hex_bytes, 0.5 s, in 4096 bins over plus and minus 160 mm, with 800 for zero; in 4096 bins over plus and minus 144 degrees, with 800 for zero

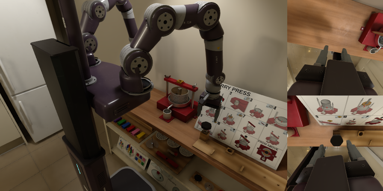R 300 577 707, 0 100 1, 83 1 -56, 73. L -64 505 1143, 1 100 1, 74 0 -67, 45. Base. Camera 1539, -2 53 85, 100 4 0

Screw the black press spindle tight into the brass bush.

7E08308CF80080080038C800800800800800800857800800800
